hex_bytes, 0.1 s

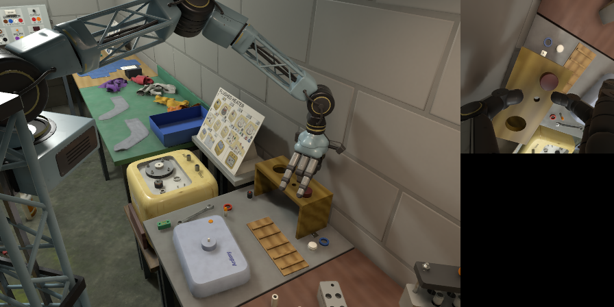R 271 672 950, -1 100 -4, -61 -4 -79, 48, tips 0 -37 158, 30 122 159, 0 35 160, -30 125 157. Camera 878, 0 52 85, 100 0 0

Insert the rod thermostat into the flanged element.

80A80B8037FF8067CAAF9800800800800800800800800800800800800
